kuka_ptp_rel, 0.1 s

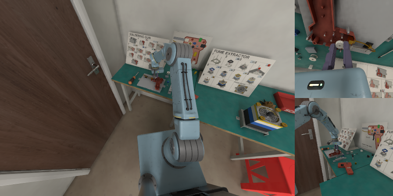R joints 7 55 14 77 -31 58 -3, 681 8 55, 0 -1 -100, 2 100 -1, 19. Torso joints 511. Head -9 55. Camera 11 174 688, 57 -9 -82, -15 -99 0

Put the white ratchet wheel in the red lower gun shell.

PTP_REL {A1 -0.06, A2 -0.05, A3 -0.04, A4 0.22, A5 0.05, A6 -0.49, A7 0.30}
GRIP(0.0)
